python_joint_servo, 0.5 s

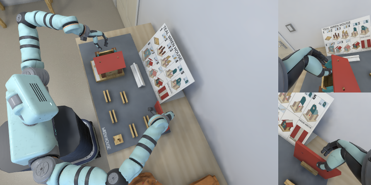R joints 118 56 -99 74 -98 53 -143, 710 -145 125, 0 25 -97, 100 1 0, 29, tips 12 19 104, 20 60 105, 6 60 105. L joints 134 110 -89 123 -111 82 -124, 490 306 262, 19 -41 -89, -90 -43 0, 22, tips 12 -22 105, 17 -57 105, 3 -57 105. Torso joints 144. Base. Camera 419 -295 1044, 20 33 -92, 94 -33 9
right.servo_j([2.062, 0.980, -1.736, 1.291, -1.703, 0.923, -2.501])
right.gripper.move(0.029)
right.move_thumb(0.012, 0.019, 0.104)
right.move_index(0.020, 0.060, 0.105)
right.move_middle(0.006, 0.060, 0.105)
left.servo_j([2.335, 1.918, -1.545, 2.153, -1.937, 1.437, -2.164])
left.gripper.move(0.022)
left.move_thumb(0.012, -0.022, 0.105)
left.move_index(0.017, -0.057, 0.105)
left.move_middle(0.003, -0.057, 0.105)
torso.move(0.144)
base.move(0.000, 0.000, 0.000)

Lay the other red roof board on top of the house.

right.servo_j([2.026, 0.963, -1.747, 1.314, -1.752, 0.868, -2.410])
right.gripper.move(0.020)
right.move_thumb(0.013, 0.022, 0.104)
right.move_index(0.020, 0.057, 0.105)
right.move_middle(0.006, 0.056, 0.105)
left.move_middle(0.003, -0.056, 0.105)
